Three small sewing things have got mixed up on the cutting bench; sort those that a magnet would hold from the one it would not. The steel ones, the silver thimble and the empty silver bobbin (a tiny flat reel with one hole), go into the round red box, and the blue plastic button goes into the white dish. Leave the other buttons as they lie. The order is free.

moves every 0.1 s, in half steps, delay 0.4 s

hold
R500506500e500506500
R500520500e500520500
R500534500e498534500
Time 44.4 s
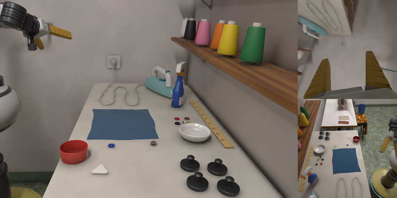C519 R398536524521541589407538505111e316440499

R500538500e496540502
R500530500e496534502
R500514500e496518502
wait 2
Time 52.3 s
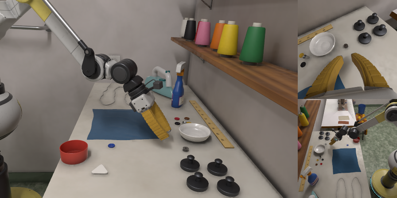C519 R522599438559580489481501402029e399489472

R526498495
R512500498500498498500
hold
hold
R500500500
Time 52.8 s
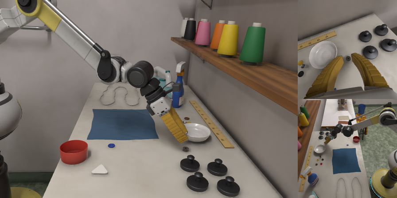C519 R534599435561579494489500401029e404498469

R502502500
R506516500
R508532500
R510542498
R510540498
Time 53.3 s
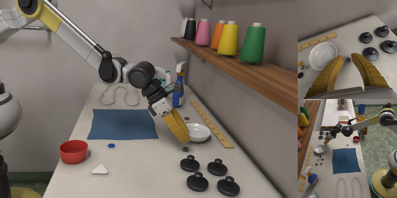C519 R535599435561579494490500401029e404499469

R508532500
R506522500
R504512500
hold
hold
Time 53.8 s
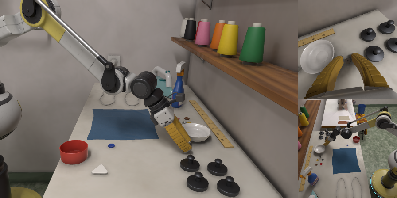C519 R537609435562579494490500401029e407506468

R502504500500500500490
R502504500500500500490
R502504500500500500490
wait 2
R500504500500500500491
R500504500
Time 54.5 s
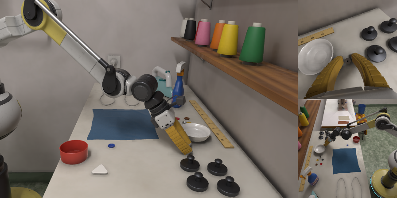C519 R538610435562579494490500401028e408507468

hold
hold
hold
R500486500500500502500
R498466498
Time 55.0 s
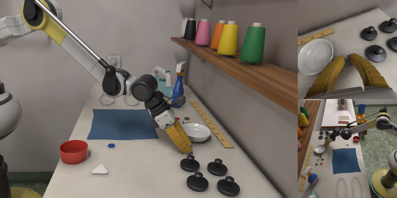C519 R538610435562578494490500401019e408507468

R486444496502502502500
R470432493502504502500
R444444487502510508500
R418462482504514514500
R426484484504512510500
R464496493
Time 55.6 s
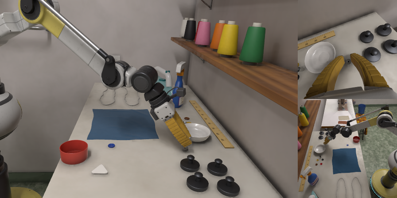C519 R535599434560580493488501401015e404499469

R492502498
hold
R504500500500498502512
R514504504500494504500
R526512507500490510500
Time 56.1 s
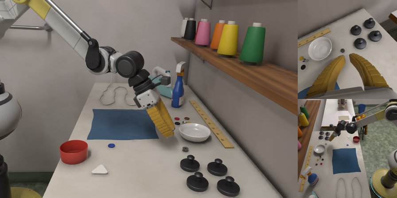C519 R521594431554583491481502402015e397488469

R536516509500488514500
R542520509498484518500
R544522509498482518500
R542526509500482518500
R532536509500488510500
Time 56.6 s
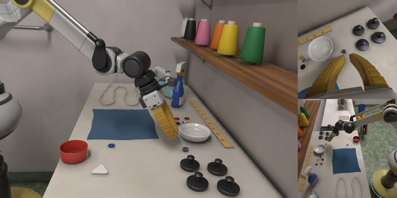C519 R526596433549587495487501401028e401494469

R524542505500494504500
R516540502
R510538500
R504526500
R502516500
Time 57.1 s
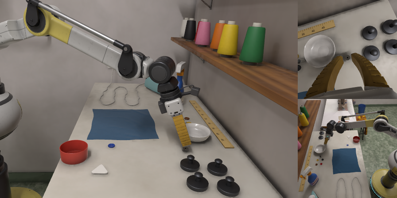C519 R536604435537593500500500400028e410516467

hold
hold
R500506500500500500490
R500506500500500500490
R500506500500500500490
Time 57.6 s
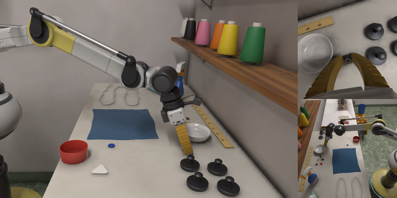C519 R537610435537593500500500400028e412521467

hold
hold
R502504498500500500490
hold
R502504498500500500490
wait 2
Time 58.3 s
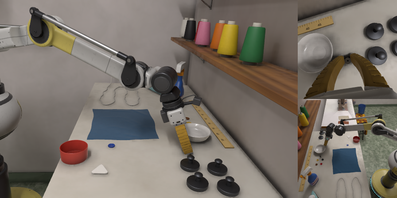C519 R537610435538593500500500400020e412521467

hold
hold
hold
hold
hold
R502506500500500500504
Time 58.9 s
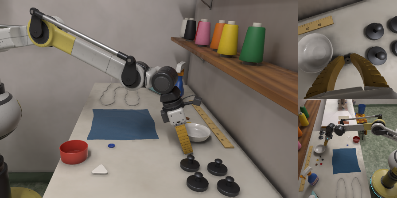C519 R537610435537593500500500400019e412521467

hold
hold
R502500500
R502492500
R500482498
R496474498
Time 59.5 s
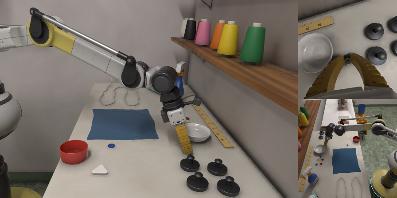C519 R537610435537593500500500400019e412521467

R494472498
R494474498
R496484500
R498496500
hold
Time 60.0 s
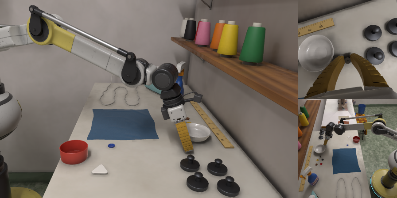C519 R537606435537593500500500400018e411517467

hold
R498484500
R492466498500502500500
R474458495500506502500
R454460491500508502500
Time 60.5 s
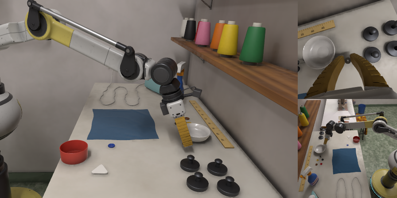C519 R536603434537593500500500400018e410515467

R430474486502514504500
R407490480502518506500
R399500477502518508500
R395502477502518508500
R395504479502516508500
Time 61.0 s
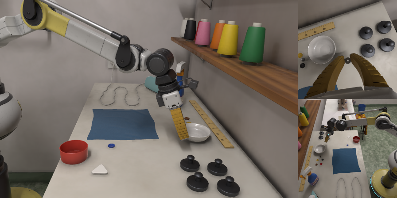C519 R529595433537593498495500400018e404500468

R395504477502516508500
R397504477502518510500
R397502477502516510500
R393502479502516508500
R395502477502518506500
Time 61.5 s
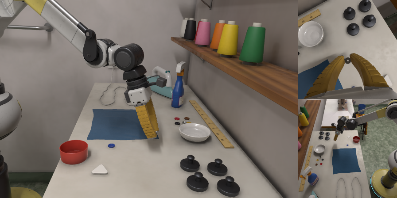C519 R501594427533594494479501402018e391481467

R397504477502522508500
R401504478502522510500
R409506480500518510500
R422506482500514508500
R434506484502514506500
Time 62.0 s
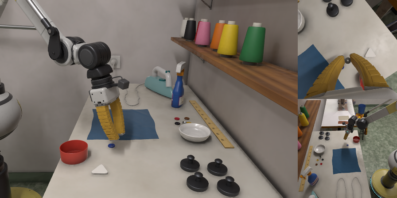C519 R472595421527596491463502407018e378470467

R446506487502512504500
R458504491500510504500
R472504493500508504500
R486502496
R496500498
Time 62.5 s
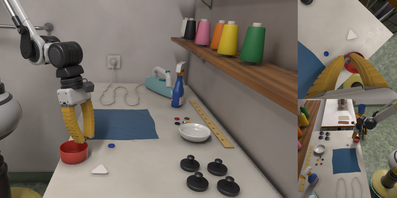C519 R450596417520597489449501414018e370465466

R500500500
hold
R500502500
R502514500
R504526498
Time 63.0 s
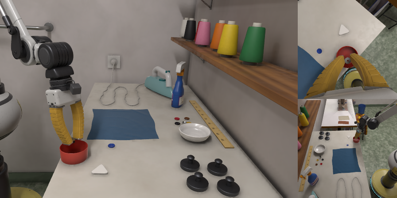C519 R445597416517598489445500416018e369465466

R504530498
R502530498
R502524500
R502516500
R500508500
hold
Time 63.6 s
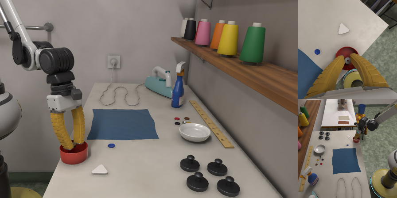C519 R446602415518598488445500416018e373468463

hold
hold
R500498500500500500510
R500500500500500500505
R500500500
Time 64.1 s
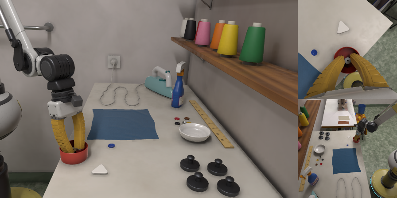C519 R446605415518598489445500416018e375469462

hold
hold
hold
hold
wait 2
R500482500
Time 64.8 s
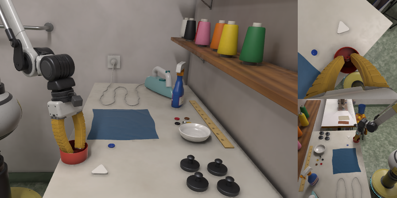C519 R446605415518598489445500416022e374469462

R500462500
R500442502
R504426502
R508410504498500498500
R510402508498498496500
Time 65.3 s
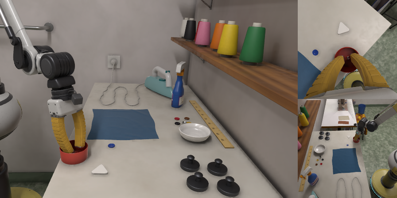C519 R446601415517598489445500416022e372467464

R518406516496494490500
R527422521492490482500
R539450529485488474500
R549482535483486470500
R555514539485484470500
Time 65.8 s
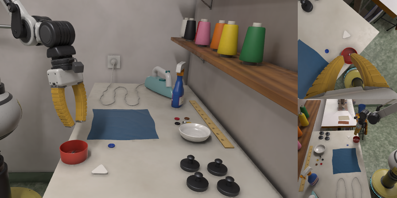C519 R448578417520597488447501415022e359457473

R553540539487486472500
R545566535489490478500
R539584531494494486500
R531584523498496492500
R522576517498496496500
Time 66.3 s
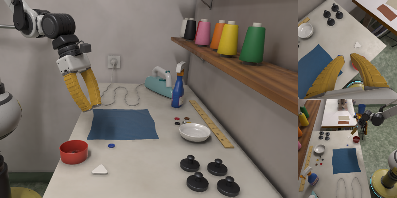C519 R461575426545587479458500409022e357455478

R516564514498496498500
R514552512500498498500
R510538510500498498500
R506526508
R502514504
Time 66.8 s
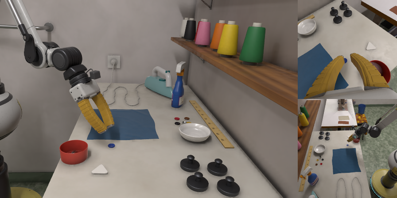C519 R469596432553581477462499408022e376466473

hold
hold
hold
R504512498
R508524496
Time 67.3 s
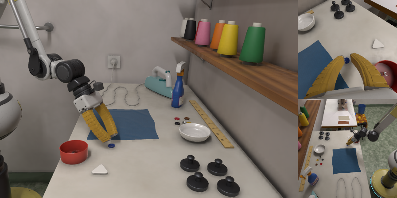C519 R471603434555581478463500407022e381471471

R508528496
R508526498
R506520498
R504514500
R502510504
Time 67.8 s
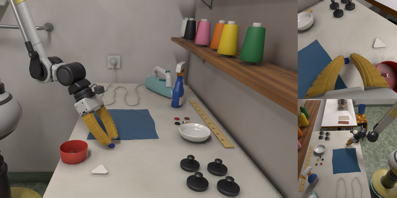C519 R472607433554581478463500407022e384474470

R504510508
R504508506
hold
hold
hold
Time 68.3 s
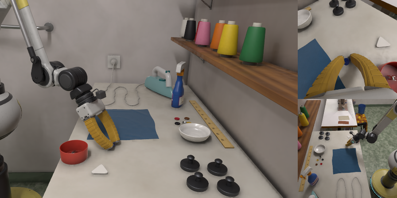C519 R473609434555581478463500407021e387476470

hold
hold
R502504500500500500477
R502504502
hold
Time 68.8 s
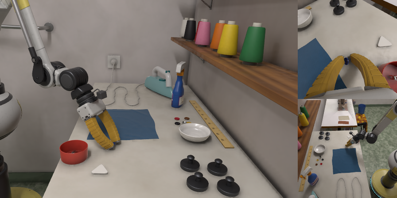C519 R473610435555581478463500407021e387476470

hold
hold
hold
hold
R502488500
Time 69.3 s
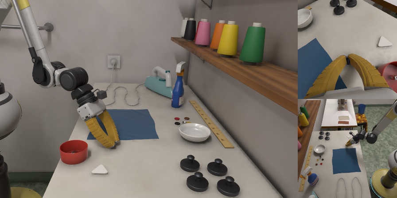C519 R473610435555581478463500407003e387476470

R504468500
R512448504
R526438509500498498500
R554448519498494498500
R581466526498492498500
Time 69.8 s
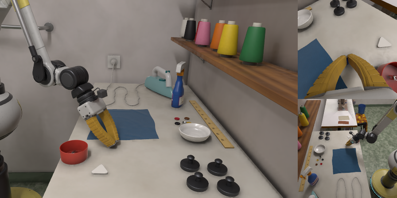C519 R474606435554581478463500407002e385474471

R599484532500492498500
R603496533500492496500
R603502533500492496500
R603504531500492498500
R603504531500492498500
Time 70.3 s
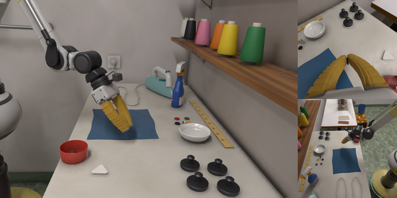C519 R491595440555581481467500406002e384471476

R603502533500490496500
R603502533500490496500
R597504532500490496500
R591506530500490498500
R579506526500492498500
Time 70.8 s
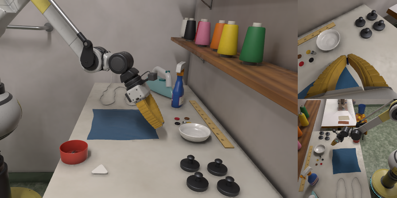C519 R519595449557581485474500403002e396483479

R565506520500494496500
R554506517500496496500
R542506513500496498500
R528506509
R514502506
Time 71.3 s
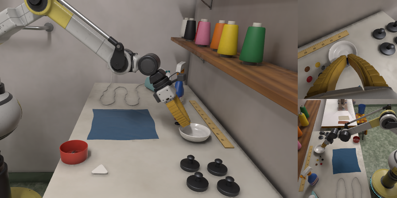C519 R541596456558580489482500402002e407498481

hold
hold
hold
R502516498
R502530498
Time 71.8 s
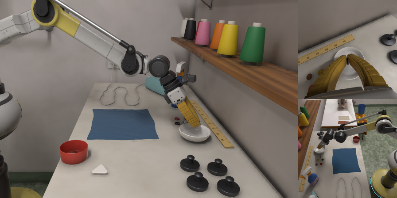C519 R548597459559580490483500401002e410505481

R504536498
R502532500
R502526500
R502520500
R500510500
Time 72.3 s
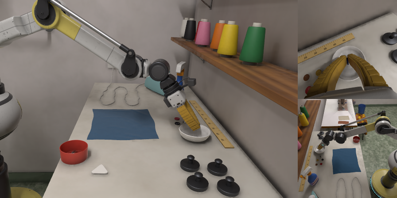C519 R549603458559580490483500401002e411508481

hold
hold
hold
R500500500500500500520
hold
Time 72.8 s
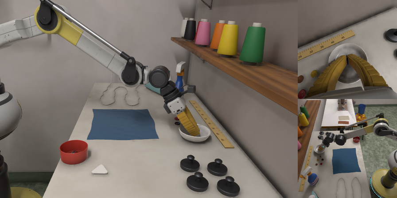C519 R549607458559580490483500401002e412511481

hold
hold
hold
hold
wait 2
R500480500
